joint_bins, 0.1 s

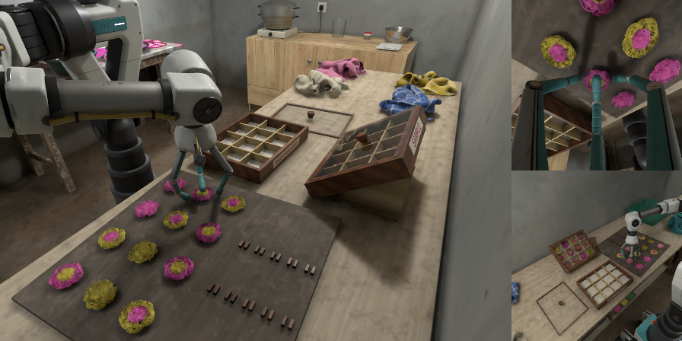R joints 100 43 -103 107 -78 76 42, 432 -71 30, -18 15 -97, -93 -34 12, 64, tips 0 -42 200, 36 21 200, 27 -16 166. Torso joints 269. Base. Camera 879 -474 472, -48 68 -56, 82 57 -1

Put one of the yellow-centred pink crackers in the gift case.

128 128 128 128 128 128 128 79 128 128 128 128 128 128 128 128 128 128 128 128 128
